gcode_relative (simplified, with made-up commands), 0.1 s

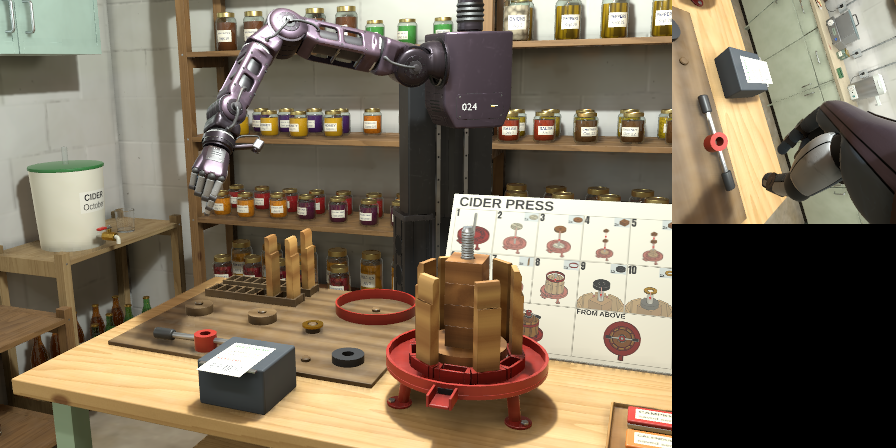R 345 -658 260, -4 -29 -96, 99 -11 -1, 13, tips 13 21 105, 13 57 105, 5 36 62, -8 34 55, -18 33 50. Base. Camera 1733 -716 526, -95 21 -22, 22 97 -2

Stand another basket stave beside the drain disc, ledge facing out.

G91 G1 X-7.6 Y9.7 Z-3.8 A1.0 B0.3 C3.5 S12.8
